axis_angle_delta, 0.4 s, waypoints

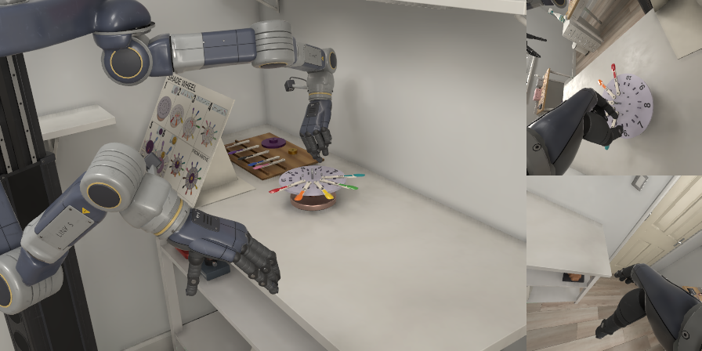R 568 -68 1009, 1 13 -99, 77 63 9, 96, tips 15 -12 123, 21 106 124, 4 106 125, -13 107 122, -28 104 102. L 301 608 913, 24 18 -95, -5 98 18, 5, tips 15 -32 124, 15 -62 126, 6 -43 74, -9 -40 66, -21 -39 60. Base. Camera 1067 -600 1496, -57 71 -41, 80 60 -7

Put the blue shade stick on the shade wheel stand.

right position: 0.0 0.0 0.0; rotation: 0.89 -0.45 -0.09 0.1
left position: -9.2 0.4 0.2; rotation: 0.11 0.11 -0.99 28.3; gripper: 0.6; thumb: 0.0 0.0 0.0; index: 0.1 0.1 0.0; middle: 0.0 0.0 -0.1; ring: 0.0 0.0 0.0; little: 0.1 0.0 -0.1
base: 0.0 0.0 0.0
